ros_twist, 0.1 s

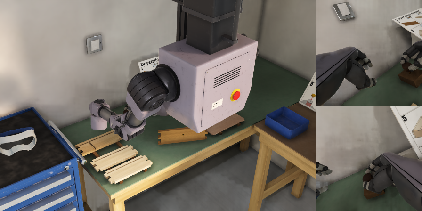R 659 -138 58, 44 78 -45, 88 -46 5, 24, tips 15 28 124, 22 67 125, 5 66 125, -12 43 56, -28 40 51. L 680 -6 108, 47 -43 -77, -73 29 -61, 35, tips 15 -22 124, 23 -72 125, 5 -72 125, -13 -71 122, -33 -72 110. Base. Camera -807 901 1281, 63 -54 -55, -65 -76 1

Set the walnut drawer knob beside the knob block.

right_twist: {linear: {x: 0.000, y: 0.005, z: -0.009}, angular: {x: 0.00, y: 0.00, z: 0.00}}
right_gripper: {position: 0.009}
right_thumb: {thumb_x: 0.000, thumb_y: 0.000, thumb_z: 0.000}
right_index: {index_x: 0.000, index_y: 0.000, index_z: 0.000}
right_middle: {middle_x: 0.000, middle_y: 0.000, middle_z: 0.000}
right_ring: {ring_x: 0.000, ring_y: 0.000, ring_z: 0.000}
right_little: {little_x: 0.000, little_y: 0.000, little_z: 0.000}
left_twist: {linear: {x: 0.000, y: 0.000, z: 0.000}, angular: {x: 0.00, y: 0.00, z: 0.00}}
left_gripper: {position: 0.034}
left_thumb: {thumb_x: 0.000, thumb_y: 0.000, thumb_z: 0.000}
left_index: {index_x: 0.000, index_y: 0.000, index_z: 0.000}
left_middle: {middle_x: 0.000, middle_y: 0.000, middle_z: 0.000}
left_ring: {ring_x: 0.000, ring_y: 0.000, ring_z: 0.000}
left_little: {little_x: 0.000, little_y: 0.000, little_z: 0.000}
cmd_vel: {linear: {x: 0.000, y: 0.000}, angular: {z: 0.00}}
